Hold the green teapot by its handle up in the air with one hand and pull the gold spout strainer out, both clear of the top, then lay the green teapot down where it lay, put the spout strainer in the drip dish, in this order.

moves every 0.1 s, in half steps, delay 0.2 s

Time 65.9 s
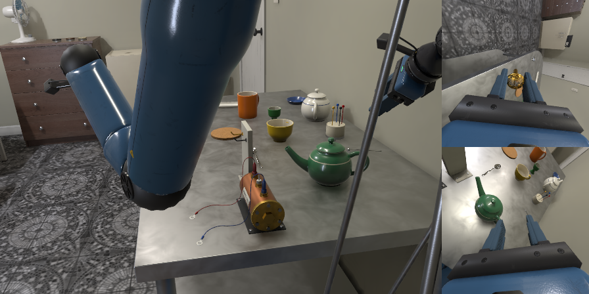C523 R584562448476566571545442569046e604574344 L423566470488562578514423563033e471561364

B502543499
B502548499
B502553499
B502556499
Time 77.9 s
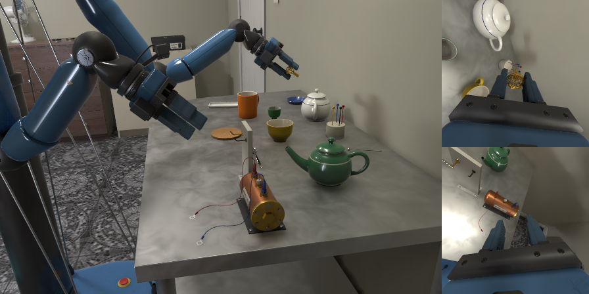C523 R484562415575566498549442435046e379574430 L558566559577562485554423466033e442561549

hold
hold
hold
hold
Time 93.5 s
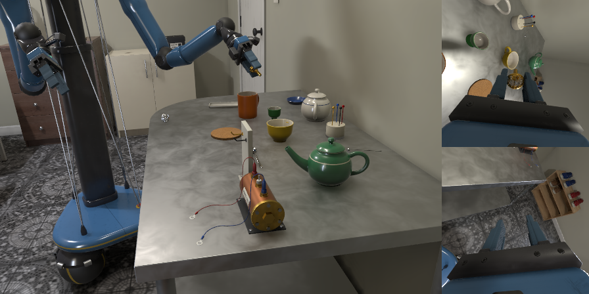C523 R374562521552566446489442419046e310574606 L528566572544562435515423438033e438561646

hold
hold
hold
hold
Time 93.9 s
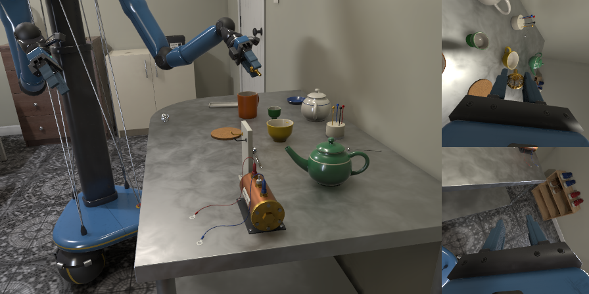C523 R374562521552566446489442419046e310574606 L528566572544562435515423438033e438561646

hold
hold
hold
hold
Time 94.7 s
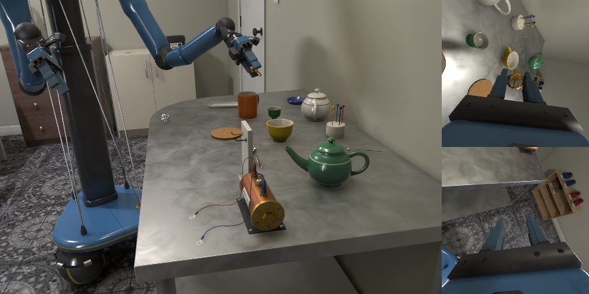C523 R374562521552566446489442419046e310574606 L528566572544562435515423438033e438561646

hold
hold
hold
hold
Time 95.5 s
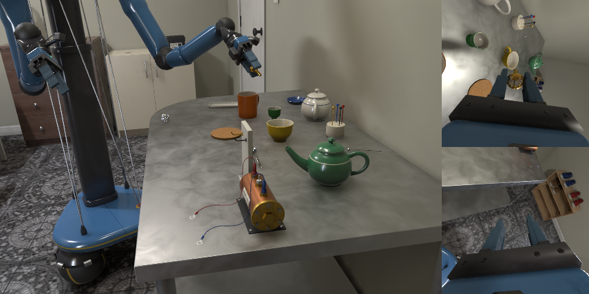C523 R374562521552566446489442419046e310574606 L528566572544562435515423438033e438561646

hold
L502500502
L509500508500498498500
L517502517502496498500
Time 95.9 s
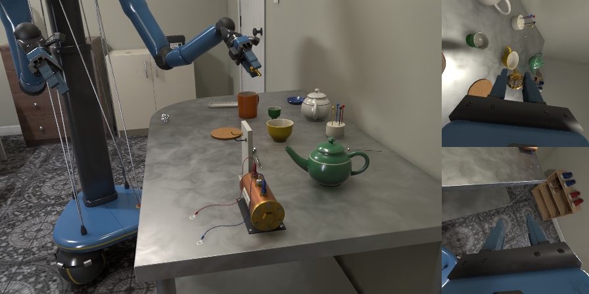C523 R374562521552566446489442419046e310574606 L528566572544562435515423438033e438561646

L535506535505494495500
L552510552508490491500
L563514566512488490500
L570516575514486488500
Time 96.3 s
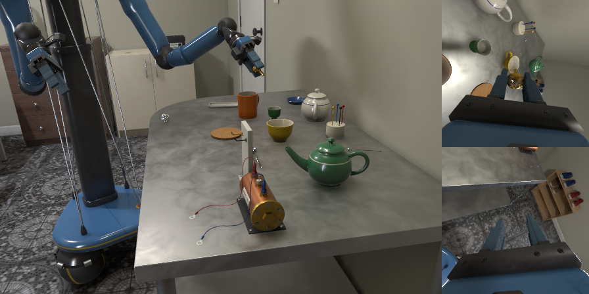C523 R374562521552566446489442419046e310574606 L532567576547562437515424437033e439561647

L570516577517486487500
L567518579519486485500
L565520581523488484500
L563522582525488484500
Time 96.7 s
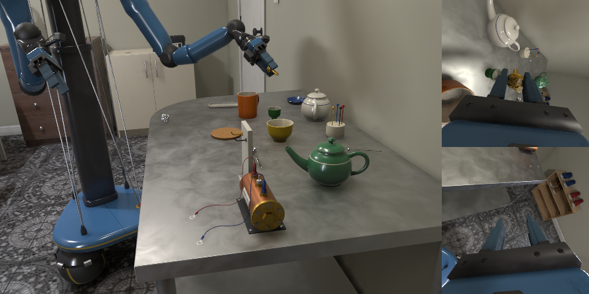C523 R374562521552566446489442419046e310574606 L549571594560563451515431429033e444559651

L560524584525488484500
L558528585527490484500
L552532584531492485500
L548536584533494487500
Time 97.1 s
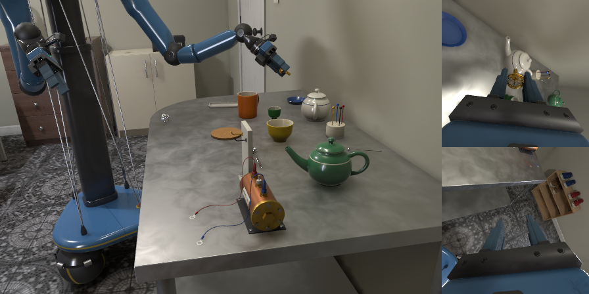C523 R374562521552566446489442419046e310574606 L563576613571563468514443419033e448557654

L543542579533496487500
L536546571532498489500
L528548562530500491500
L520546548526500492500
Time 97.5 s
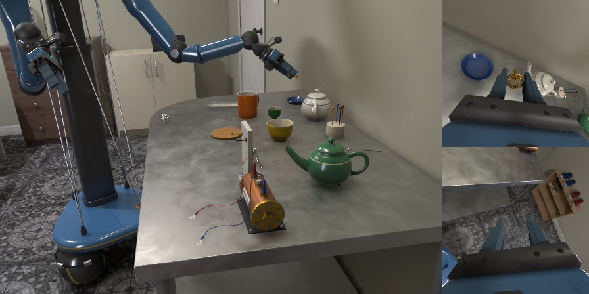C523 R374562521552566446489442419046e310574606 L574585631578561486512464408033e451556657

L511536530519502495500
L505522517513502498500
L503510507
hold
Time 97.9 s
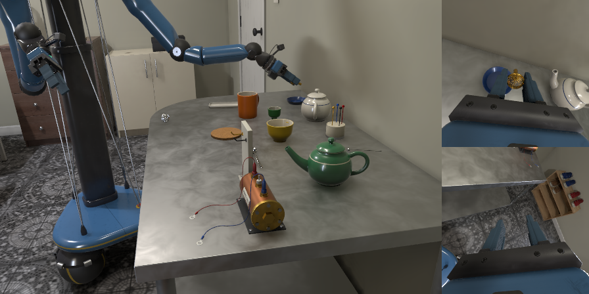C523 R374562521552566446489442419046e310574606 L578593639580560495510479403033e452555658

L498500500
L498500500
hold
hold
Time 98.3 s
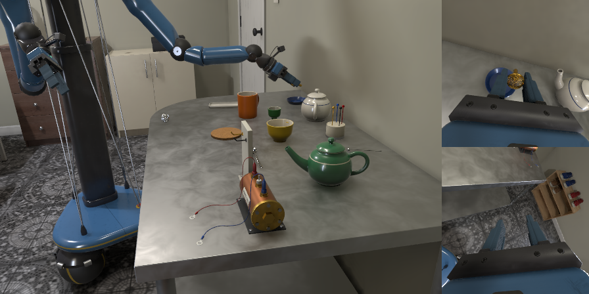C523 R374562521552566446489442419046e310574606 L578595640580559496510481402033e452554658

hold
L500500498
hold
hold
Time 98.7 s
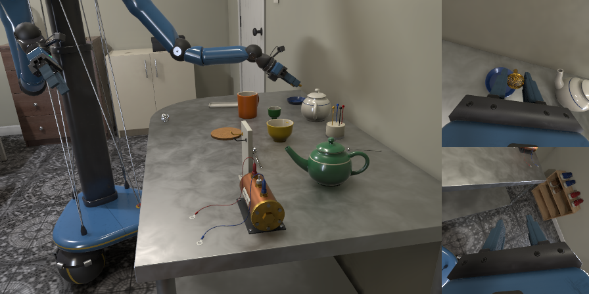C523 R374562521552566446489442419046e310574606 L578595640580560496510481402033e453554658

hold
hold
hold
hold
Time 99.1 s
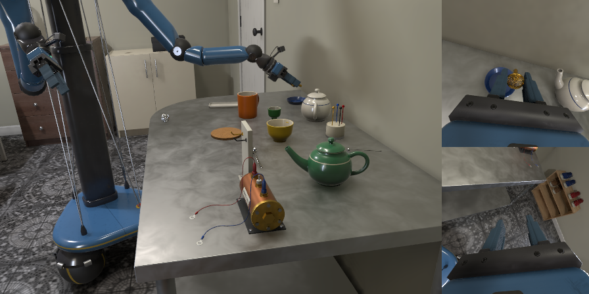C523 R374562521552566446489442419046e310574606 L578595640580560496510481402033e453554658

hold
hold
hold
hold
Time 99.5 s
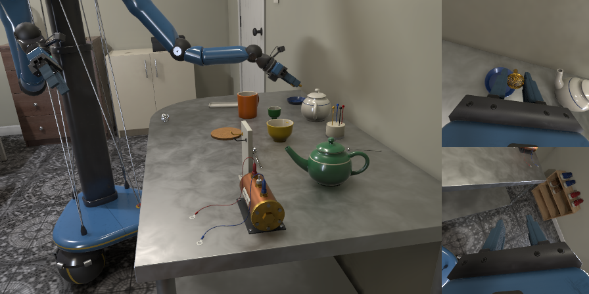C523 R374562521552566446489442419046e310574606 L578595640580560496510481402033e453554658

hold
hold
hold
hold
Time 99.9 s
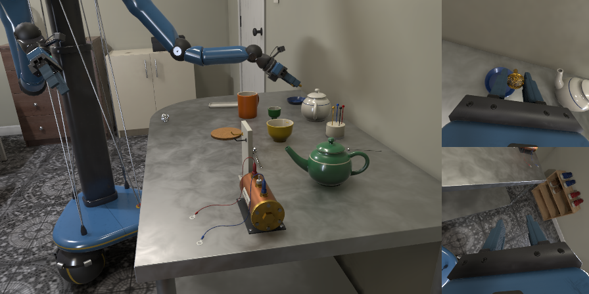C523 R374562521552566446489442419046e310574606 L578595640580560496510481402033e453554658

hold
hold
hold
hold
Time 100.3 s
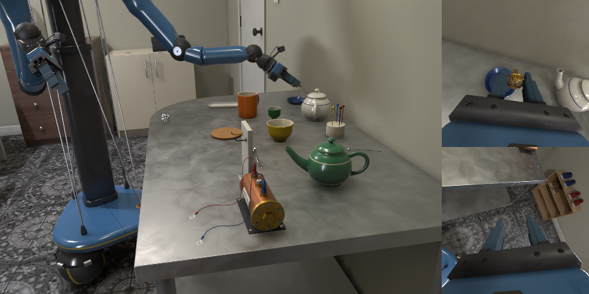C523 R374562521552566446489442419046e310574606 L578595640580560496510481402033e453554658

hold
hold
hold
hold
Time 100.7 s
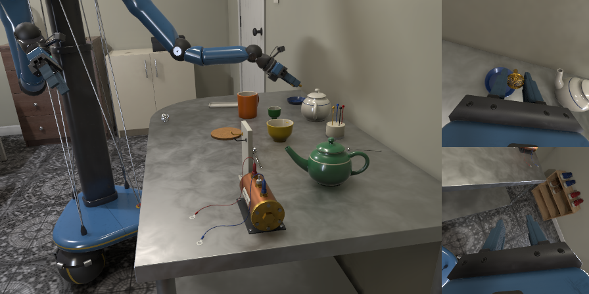C523 R374562521552566446489442419046e310574606 L578595640580560496510481402033e453554658

hold
hold
hold
hold
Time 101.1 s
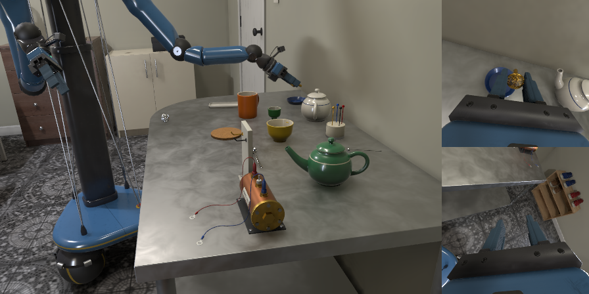C523 R374562521552566446489442419046e310574606 L578595640580560496510481402033e453554658

hold
hold
hold
hold
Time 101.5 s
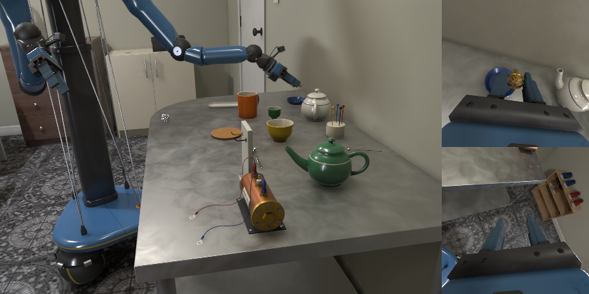C523 R374562521552566446489442419046e310574606 L578595640580560496510481402033e453554658

hold
hold
hold
hold
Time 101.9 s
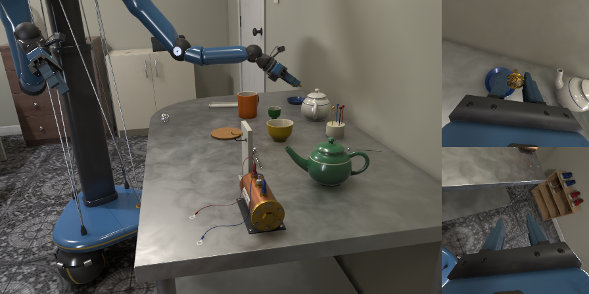C523 R374562521552566446489442419046e310574606 L578595640580560496510481402033e453554658

hold
hold
hold
hold
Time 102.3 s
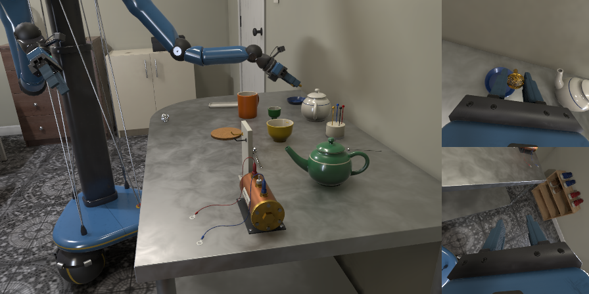C523 R374562521552566446489442419046e310574606 L578595640580560496510481402033e453554658

hold
hold
hold
hold
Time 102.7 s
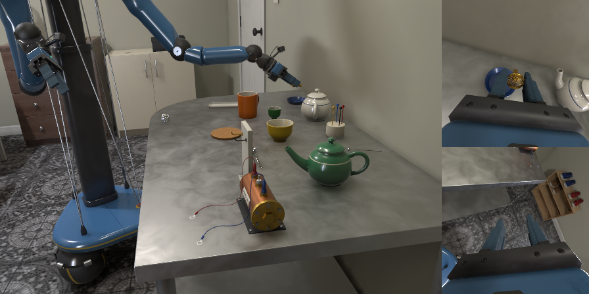C523 R374562521552566446489442419046e310574606 L578595640580560496510481402033e453554658

hold
hold
hold
L503506507502500500500
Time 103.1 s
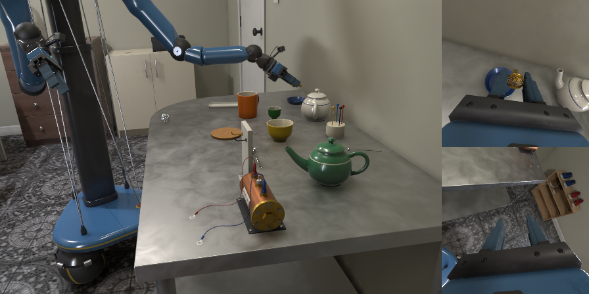C523 R374562521552566446489442419046e310574606 L578595640580560496510481402033e453554658

L508516514506502499500
L509532518511504498500
L509546518514504498500
L506550513514506498500
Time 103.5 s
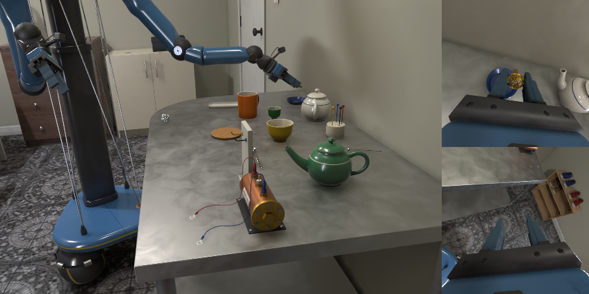C523 R374562521552566446489442419046e310574606 L579598642581559497509484402033e454553658

L503546507514508500500
L501538504512508500500
L502524502508506499500
L498518502506504499500
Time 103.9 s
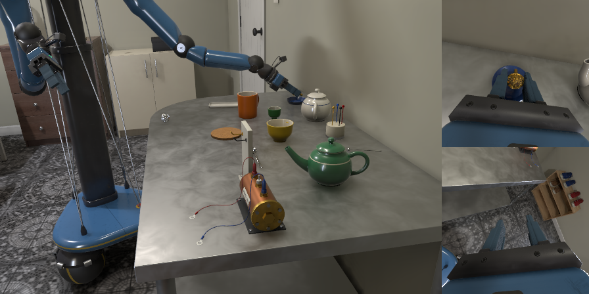C523 R374562521552566446489442419046e310574606 L581608644581559500503495400033e458550658

L498510500504504499500
L498508500504502501500
L500504500
hold
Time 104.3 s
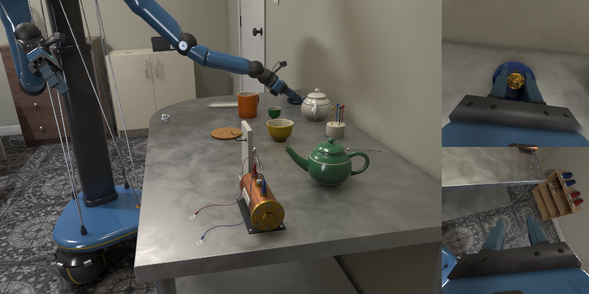C523 R374562521552566446489442419046e310574606 L580612645581559500500499400033e459549658

hold
hold
hold
L500500500500502500500
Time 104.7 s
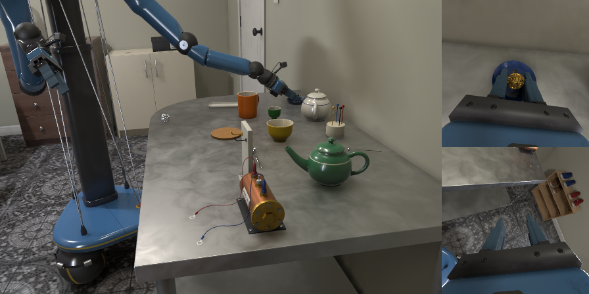C523 R374562521552566446489442419046e310574606 L580612644581559500500500400033e460548657

hold
L500500502500500500511
hold
L500498500
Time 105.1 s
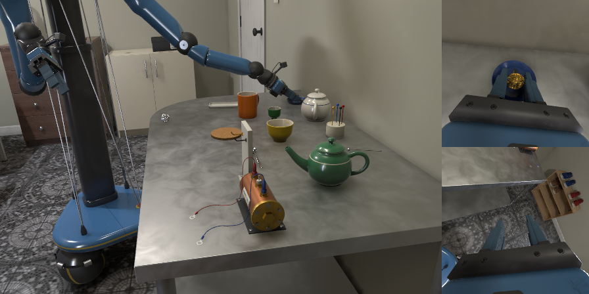C523 R374562521552566446489442419046e310574606 L580613644581559499499500400033e460548658

hold
hold
hold
hold
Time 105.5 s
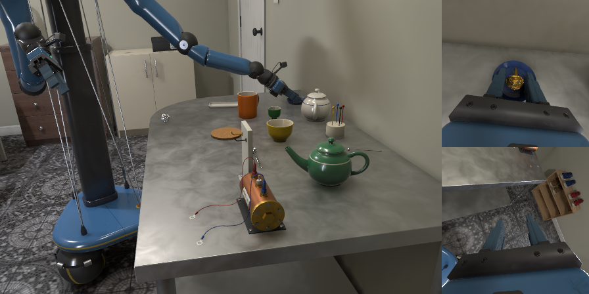C523 R374562521552566446489442419046e310574606 L581612644581559500500500400044e460548657

L498494500
L494486501
L490478500
L484462499
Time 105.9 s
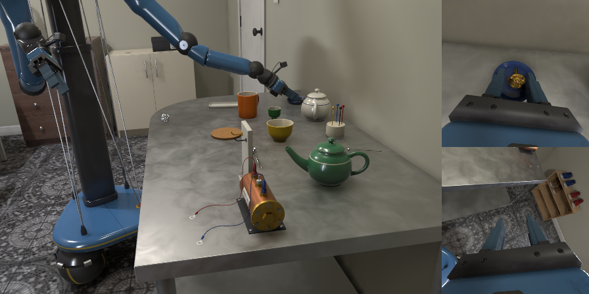C523 R374562521552566446489442419046e310574606 L580612644581559500500500400044e458550658

L476442500
L467426500
L464418500
L464420500
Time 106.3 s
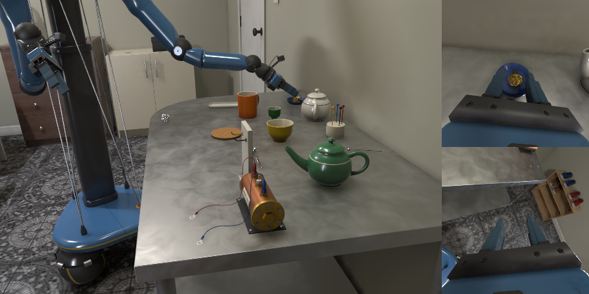C523 R374562521552566446489442419046e310574606 L576601645581559500500500400044e449557659

L467430500
L476444500
L484464499
L492480501
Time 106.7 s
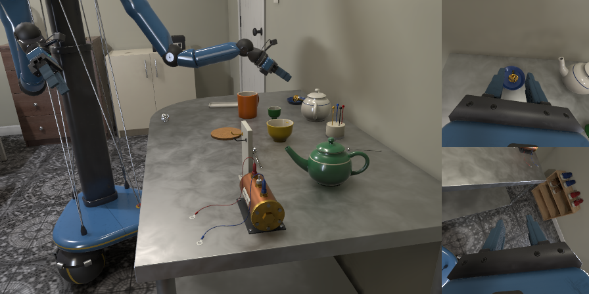C523 R374562521552566446489442419046e310574606 L568585645581559500500500400044e442561660

hold
L500498500
hold
hold
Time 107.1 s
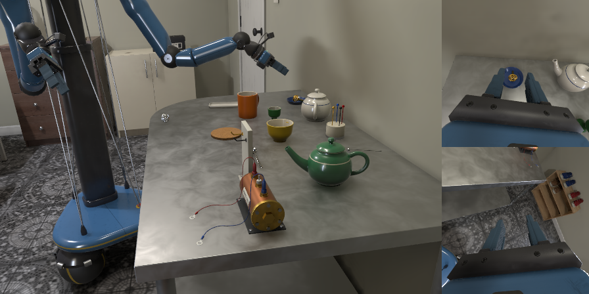C523 R374562521552566446489442419046e310574606 L566581645581559500500500400044e442562660

hold
hold
hold
hold
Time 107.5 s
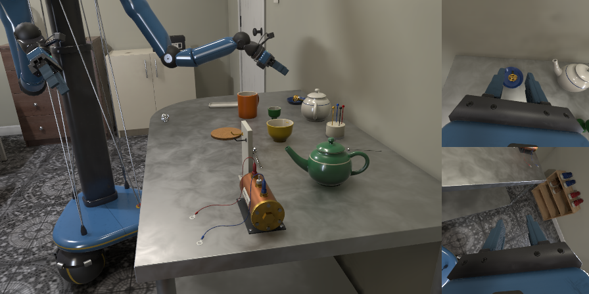C523 R374562521552566446489442419046e310574606 L566581644581559500500500400044e442562660

hold
hold
hold
hold
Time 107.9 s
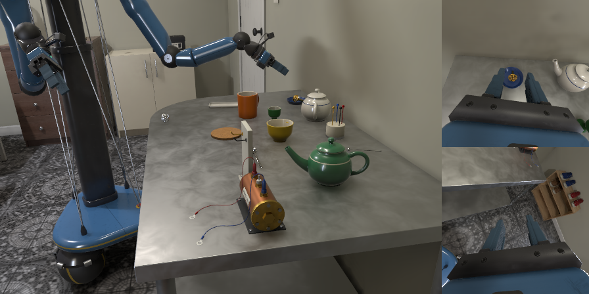C523 R374562521552566446489442419046e310574606 L566581644581559500500500400044e442562660

hold
hold
hold
hold
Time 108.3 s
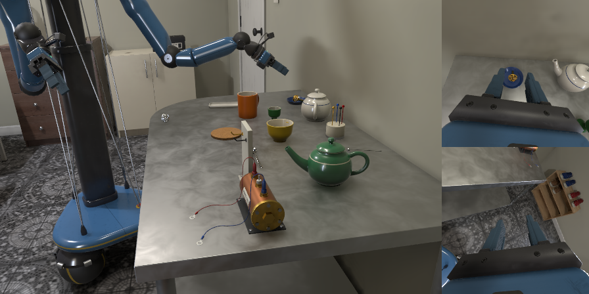C523 R374562521552566446489442419046e310574606 L566581644581559500500500400044e442562660

hold
hold
hold
hold
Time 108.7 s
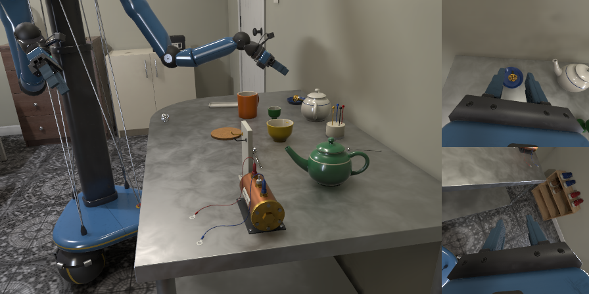C523 R374562521552566446489442419046e310574606 L566581644581559500500500400044e442562660

hold
hold
hold
hold
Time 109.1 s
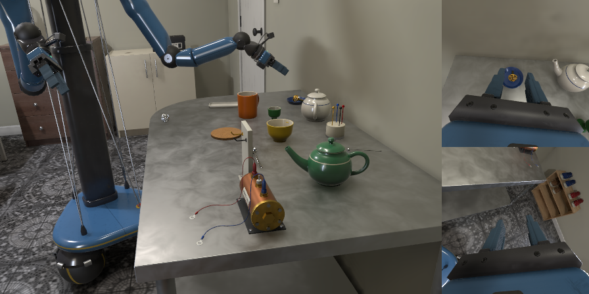C523 R374562521552566446489442419046e310574606 L566581644581559500500500400044e442562660

hold
hold
hold
hold
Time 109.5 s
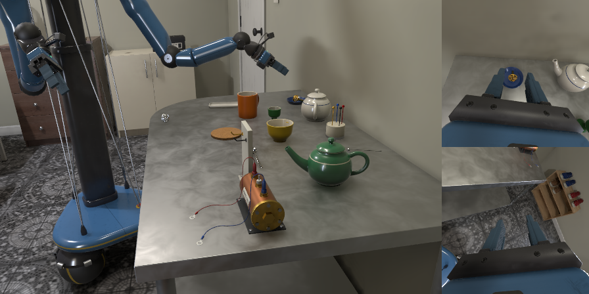C523 R374562521552566446489442419046e310574606 L566581644581559500500500400044e442562660

hold
hold
hold
hold
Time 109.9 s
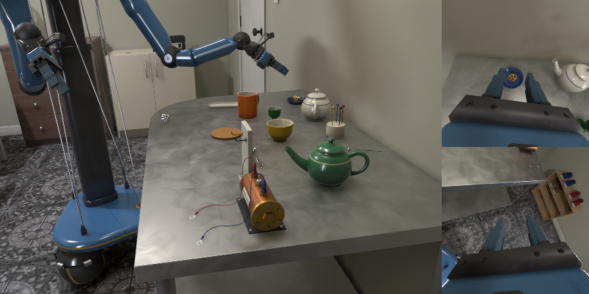C523 R374562521552566446489442419046e310574606 L566581644581559500500500400044e442562660

hold
hold
hold
hold
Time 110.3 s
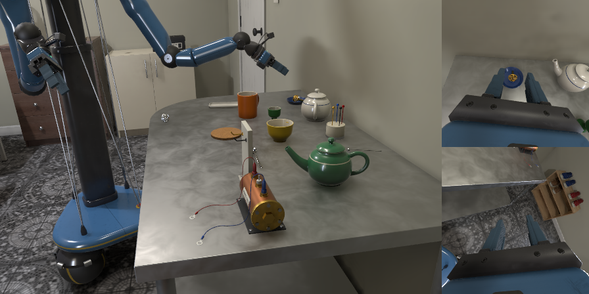C523 R374562521552566446489442419046e310574606 L566581644581559500500500400044e442562660

hold
hold
hold
hold
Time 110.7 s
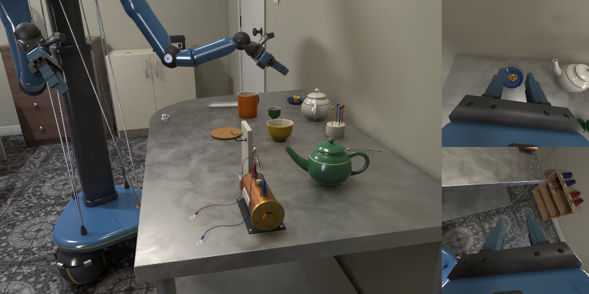C523 R374562521552566446489442419046e310574606 L566581644581559500500500400044e442562660

done
